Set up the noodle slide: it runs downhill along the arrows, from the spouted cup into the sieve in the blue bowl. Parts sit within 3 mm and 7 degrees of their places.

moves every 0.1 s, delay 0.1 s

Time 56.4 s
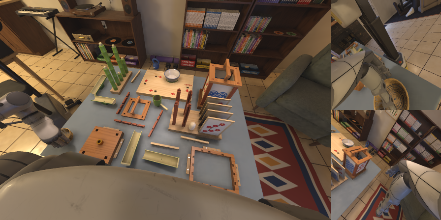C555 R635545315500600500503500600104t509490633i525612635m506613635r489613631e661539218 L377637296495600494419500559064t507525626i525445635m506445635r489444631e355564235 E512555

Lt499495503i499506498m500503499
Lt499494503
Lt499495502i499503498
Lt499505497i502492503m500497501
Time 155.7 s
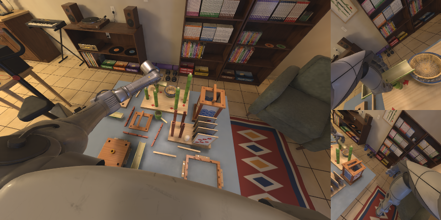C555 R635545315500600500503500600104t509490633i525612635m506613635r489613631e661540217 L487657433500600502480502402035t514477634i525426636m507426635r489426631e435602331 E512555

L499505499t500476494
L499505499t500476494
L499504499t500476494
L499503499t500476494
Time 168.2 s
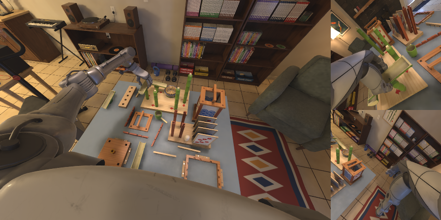C555 R635545315500600500503500600104t509490633i525612635m506613635r489613631e661540218 L466647410503600502402502521035t514478634i525427635m507426635r489424631e415581337 E512555

Li500499500m500499500r500499500
Lt500501500i500499500m500499500r500498500
L499498498t500503500i500497500m500497500r500497500
L499493498t499506500i500492500m500492500r500493500
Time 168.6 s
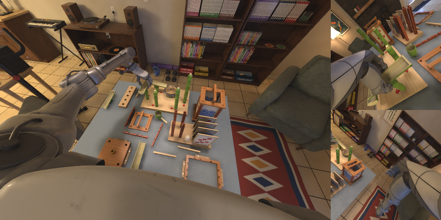C555 R635545315500600500503500600104t509490633i525612635m506613635r489613631e661540217 L466647410503600502402502521038t514479634i525425635m507425635r489422631e415581337 E512555

L499488498t499508500i500489500m500489500r500490500
L499481496t499509500i500488500m500488500r500488500e493490501
L499476490t499508500i500489500m500490500r500490500
L498476475t499505500
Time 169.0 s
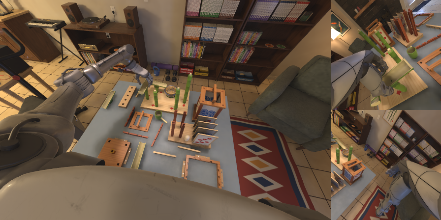C555 R635545315500600500503500600104t509490633i525612635m506613635r489613631e661540217 L466641409503600502402502521060t512488634i525413635m507412635r489411631e413579336 E512555

L498481458500499500500t500502500
L498488450
L497496447m500499500
L498505449e469500475
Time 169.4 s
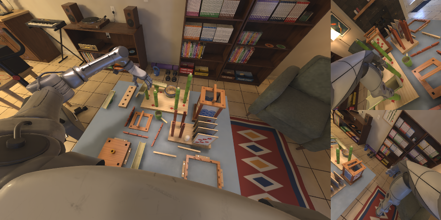C555 R635545315500600500503500600104t509490633i525612635m506613635r489613631e661540218 L466634392502600503402501520068t512491634i525408635m507408635r488407631e396577327 E512555

L499511450498499500500
L499515450
L498516450
L498515450
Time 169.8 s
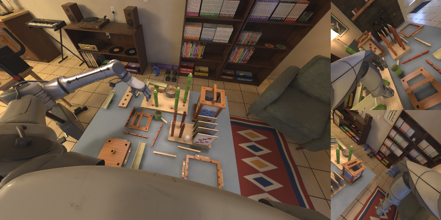C555 R635545315500600500503500600104t509490633i525612635m506613635r489613631e661539218 L466639370501600502402501519068t512491634i525408635m507407635r488407631e383577316 E512555

L498515450499499500500
L498515450
L498515451
L499516451
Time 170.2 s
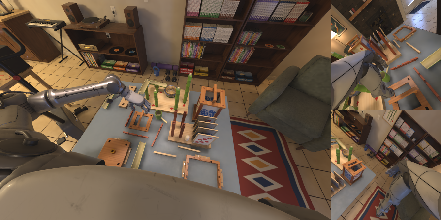C555 R635545315500600500503500600104t509490633i525612635m506613635r489613631e661539218 L465646349501600501402501518068t512491634i525408635m507407635r489407631e374578304 E512555

L498516451
L498515450500499500500
L498515450
L499515450499499500500
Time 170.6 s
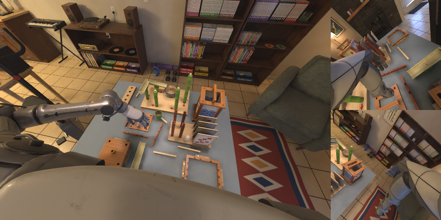C555 R635545315500600500503500600104t509490633i525612635m506613635r489613631e661539218 L465652330501600501401501517068t512491634i525408635m507407635r489407631e368580293 E512555

L499515451
L499515451
L498515453500500501500
L499515460e495503484
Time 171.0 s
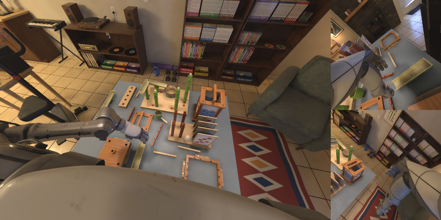C555 R635545315500600500503500600104t509490633i525612635m506613635r489613631e661539218 L465660306501600501401501516068t512491634i525408635m507407635r489407631e364584280 E512555

L499514468e497486509
L499513475e498486513
L498515484e501499502
L499517492499499500500e502508497
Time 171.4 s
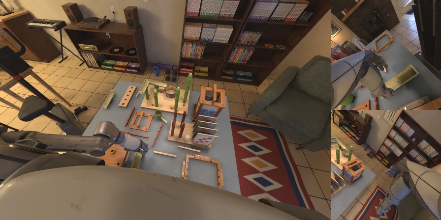C555 R635545315500600500503500600104t509490633i525612635m506613635r489613631e661539218 L465665295500600501401500516068t512491634i525408635m507407635r489407631e363582279 E512555

L499511496
L499503498500500500500
hold
hold
L500508501t500498500i500503500m500502500r500502500
